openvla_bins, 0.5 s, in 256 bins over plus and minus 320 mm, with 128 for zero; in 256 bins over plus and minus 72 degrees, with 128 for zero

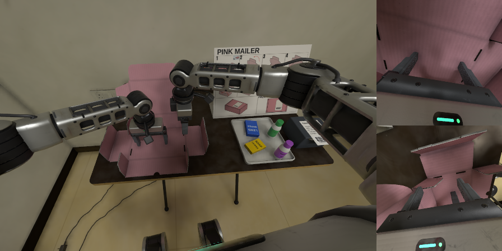R -17 -14 571, -1 62 78, 9 78 -62, 84. L -147 67 595, 0 64 77, -100 7 -5, 100. Base. Head -12 50. Camera 513, 0 -65 -76

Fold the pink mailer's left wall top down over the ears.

129 142 123 128 128 128 194 128 128 128 128 128 128 231 128 128 128 128 128
